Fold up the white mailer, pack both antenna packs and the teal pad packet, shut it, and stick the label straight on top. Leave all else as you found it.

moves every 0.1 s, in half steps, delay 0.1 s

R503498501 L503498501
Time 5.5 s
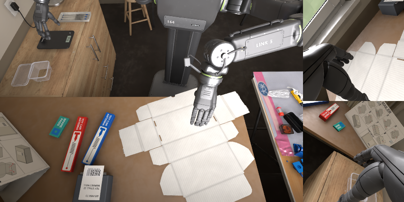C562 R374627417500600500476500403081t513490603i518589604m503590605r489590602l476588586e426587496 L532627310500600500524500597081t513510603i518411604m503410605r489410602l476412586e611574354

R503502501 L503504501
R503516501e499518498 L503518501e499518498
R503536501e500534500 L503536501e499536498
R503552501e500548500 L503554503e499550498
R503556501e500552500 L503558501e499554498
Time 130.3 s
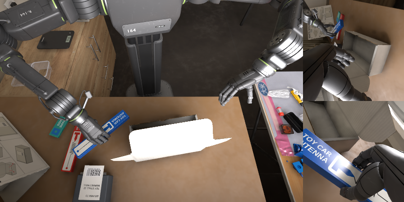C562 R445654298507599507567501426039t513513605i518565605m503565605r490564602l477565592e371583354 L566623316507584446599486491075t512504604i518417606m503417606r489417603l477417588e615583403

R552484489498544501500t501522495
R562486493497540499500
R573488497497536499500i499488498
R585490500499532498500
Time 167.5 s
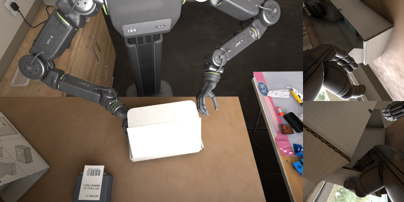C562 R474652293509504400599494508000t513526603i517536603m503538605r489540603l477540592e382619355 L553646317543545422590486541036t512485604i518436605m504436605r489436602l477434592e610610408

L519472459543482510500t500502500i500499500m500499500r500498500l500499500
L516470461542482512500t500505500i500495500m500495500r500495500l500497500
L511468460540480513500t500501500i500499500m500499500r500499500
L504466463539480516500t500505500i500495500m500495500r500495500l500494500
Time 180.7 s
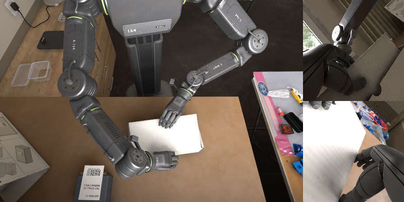C562 R504664275503600509599496511074t512496604i519583605m503583606r489583602l477583589e435606323 L506652309461576448540565564031t520474603i516429605m503433605r490431602l478432592e597623385

L500516511536486493500t496506500i501495500m500496500r500494500l501497500
L499516513536488493500t494520501i501488500m500489500r500488500l500492499
L497514514536490493500t495516501i500494500m499495500r500495500l500494499
L497514514535492491500t497515501i500491499m500493501r500494500l499492497
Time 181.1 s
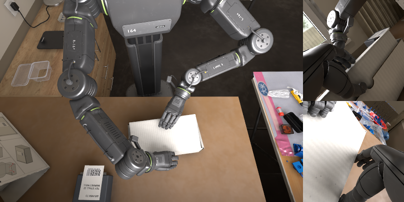C562 R504664275503600509599496511074t512496604i518583605m503583606r489583602l477583589e435606323 L506655312467586461536549579053t515487604i518420606m503423604r490422602l478425592e597618379

L497514512534492492500i500495499m500497501l499494498
L496514511531490491500t500509500i500493499m500494501r500493500l499493497
L493516509527490493500i500497500m500495500e485480465
L494514507525490492500t500505500i500501501r500498500e483484466
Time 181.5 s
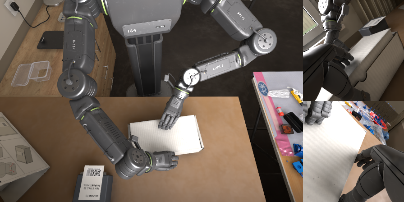C562 R504664275503600509599496511074t512496604i518583605m503583606r489583602l477583589e435606323 L506658314473593477533532589073t513499605i518412605m503415605r490417602l477418589e596614374

L494516507520490491500i500504501r500501500l500501500
L495516504513494494500i500505501m500502501r500502500l500502501
R489480496 L503498503i500503500
R477450482499504498500 L513466501502502499500i500499499m500504501r500503500
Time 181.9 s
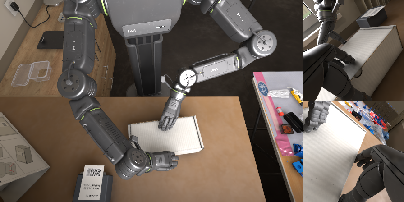C562 R504664275503600509599496511074t512496604i518583605m503583606r489583602l477583589e435606323 L506661315477596485530521593074t513502605i517419607m504412605r490416602l477417589e593612369

R455430480497512493500 L529442492500508496500t500501500m500505501r500501500l500499500
R434428494494524485500e389474504 L543438477498518494500i500497498m500503500
R415438510491532480500 L556446463496528491500t500503500i500495499m500501500r500498500l500498499
R407442522491536478500 L566454450495534489500l500498499
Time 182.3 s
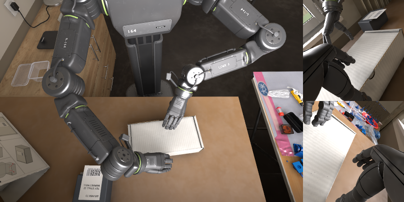C562 R496654272508600506600492502074t512496604i518583605m503583606r489583602l477583588e425603323 L511653313479597487536521591072t513503605i517421607m504417606r490417602l477418589e597606370

R405444528492538475500 L571458443496538486500t500503500i500494499m500497500r500497500l500497499
R405446528492538475500 L576460439496540485500e515400496
R405448528492538475500 L578460438494542485500t500503500i500496499m500496500r500497500l500498499
R407448527492536475500 L580460437494540485500
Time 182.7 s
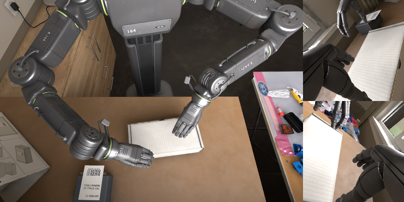C562 R481645276522597496596478481074t512496604i518583605m503583606r489583602l477583588e399600331 L523646303484598489558518580079t513507604i517416606m504414606r490414602l477416588e601591371

R407448527492536475500 L565464448493532490500
R407448527492538475500 L539476468l500499499
R425456523493532479500
R454472515
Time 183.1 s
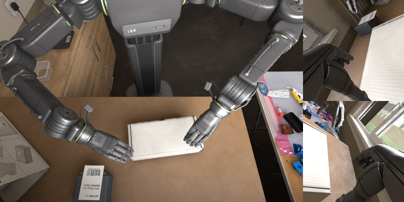C562 R465636280533593485585463463074t512496604i518583605m503583606r489583602l477583588e380597345 L533641295487598488571517568081t513509603i517413605m504412606r490413602l477415587e601581370

R480488509 L501498502500502500500
hold
hold
L501500502
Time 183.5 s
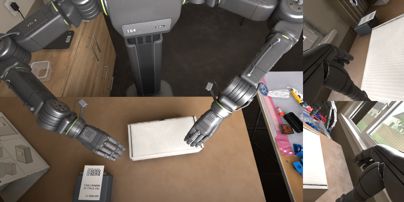C562 R461634281536591482582459459074t512496604i518583605m503583606r489583602l477583588e375595350 L533641294487598488572517568081t513509603i517413605m504412606r490413602l477416588e601581370

hold
hold
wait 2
R503500501
R504500498 L502500504
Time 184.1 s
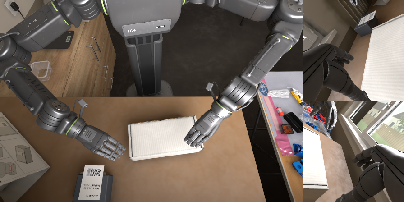C562 R461634281536591482582459459074t512496604i518583605m503583606r489583602l477583588e375595351 L533641294487598488572517567081t513509603i517413605m504412606r490413602l477416588e601581370

hold
hold
hold
Ll499498499
Rt500499500i499501500m500495499r500499500
